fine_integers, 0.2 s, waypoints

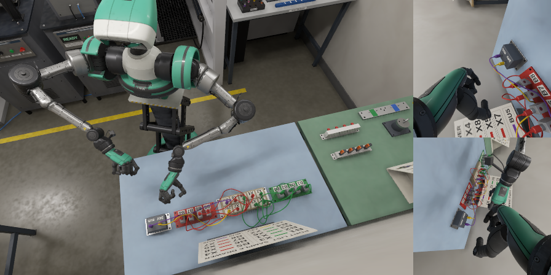R 476 10 1084, 70 9 -71, -12 99 1, 24, tips 16 20 106, 16 75 108, 6 43 74, -10 40 66, -21 39 59. L 531 250 1044, 62 53 -58, -65 76 0, 24, tips 16 -19 106, 16 -75 108, 6 -43 74, -10 -40 66, -22 -39 59. Base. Camera 705 451 2021, -46 -12 -88, -20 98 -3
47585,1030,108400,-1440,23606,702,2449,1629,1954,10627,1619,7492,10808,624,4315,7382,-998,4038,6576,-2131,3883,5949,53070,25040,104438,-7646,20756,3921,2443,1631,-1946,10634,1635,-7452,10777,642,-4326,7403,-974,-4019,6599,-2161,-3884,5922,0,0,0

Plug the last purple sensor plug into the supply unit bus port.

47592,1001,108393,-1434,23603,693,2470,1668,1936,10671,1606,7493,10801,622,4311,7385,-1003,4033,6552,-2105,3883,5940,48808,29279,105462,-7056,21249,3572,2455,1626,-1939,10634,1682,-7493,10764,643,-4326,7413,-978,-4031,6539,-2099,-3885,5841,-1,-3,0
